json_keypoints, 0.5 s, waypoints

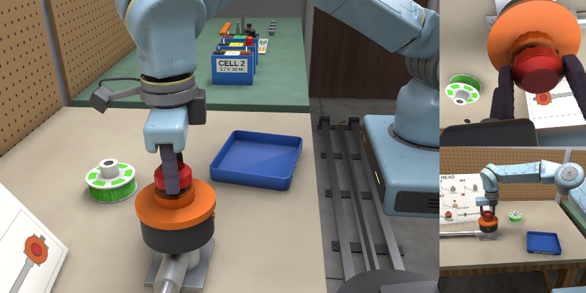R 518 448 151, -1 0 -100, -14 99 0, 47. Camera 382 917 426, 14 -87 -46, -99 -15 -3
{"arm": {"points": [518.5, 447.3, 271.4, 522.4, 414.7, 151.3, 513.0, 480.7, 151.5]}}

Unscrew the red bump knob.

{"arm": {"points": [518.5, 447.2, 271.4, 523.3, 407.8, 151.2, 512.1, 487.6, 151.6]}}
